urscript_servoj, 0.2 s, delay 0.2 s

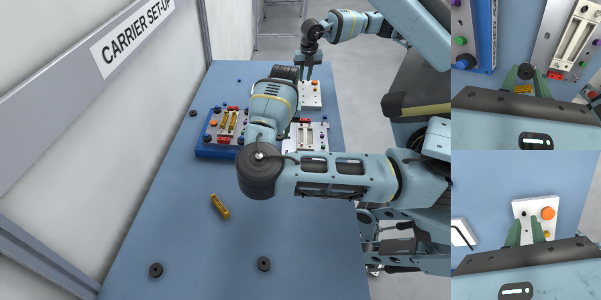R joints 118 52 -89 95 -90 91 -77, 542 -305 56, 0 0 -100, -86 -51 0, 21. L joints 117 33 -82 112 91 -98 12, 454 119 88, 0 0 -100, -91 -41 0, 33. Torso joints 381. Base. Camera 195 707 670, 46 -53 -71, -81 -58 -9
servoj([2.0623, 0.9029, -1.5463, 1.6646, -1.5784, 1.5847, -1.3434]) # right
rq_move(206) # right
servoj([2.0387, 0.5829, -1.4225, 1.9524, 1.5889, -1.7039, 0.2149]) # left
rq_move(179) # left
set_torso([0.381])
set_base([0.000, 0.000, 0.0000])

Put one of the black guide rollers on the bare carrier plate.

servoj([2.0585, 0.9043, -1.5483, 1.6284, -1.5797, 1.5811, -1.4334]) # right
servoj([2.0358, 0.3393, -1.4322, 1.9256, 1.5811, -1.7014, 0.4298]) # left
rq_move(202) # left
set_torso([0.383])
